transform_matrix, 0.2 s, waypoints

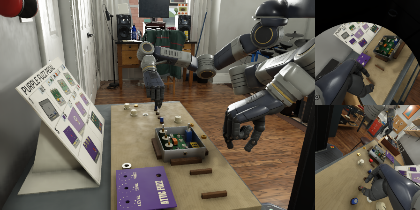R 498 -265 62, -1 6 -100, -17 98 6, 6, tips 15 32 125, 15 62 126, 7 43 74, -10 40 66, -21 39 59. L 396 225 131, 2 -1 -100, -91 41 -3, 12, tips 15 -28 125, 15 -66 126, 6 -44 74, -10 -40 66, -21 -39 60. Base. Camera 669 680 405, -17 -93 -34, -99 17 1
right matrix: -0.985 -0.169 -0.011 0.498 -0.170 0.983 0.064 -0.265 0.000 0.065 -0.998 0.062; gripper: 0.006; thumb: 0.015 0.032 0.125; index: 0.015 0.062 0.126; middle: 0.007 0.043 0.074; ring: -0.010 0.040 0.066; little: -0.021 0.039 0.059
left matrix: -0.413 -0.910 0.023 0.396 -0.911 0.413 -0.010 0.225 0.000 -0.025 -1.000 0.131; gripper: 0.012; thumb: 0.015 -0.028 0.125; index: 0.015 -0.066 0.126; middle: 0.006 -0.044 0.074; ring: -0.010 -0.040 0.066; little: -0.021 -0.039 0.060
base: 0.000 0.000 0.000

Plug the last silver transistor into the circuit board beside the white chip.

right matrix: -0.985 -0.170 -0.009 0.499 -0.170 0.984 0.060 -0.265 -0.001 0.060 -0.998 0.059; index: 0.016 0.062 0.126; middle: 0.006 0.043 0.074; ring: -0.010 0.040 0.065; little: -0.021 0.039 0.058
left thumb: 0.015 -0.027 0.125; little: -0.021 -0.039 0.059
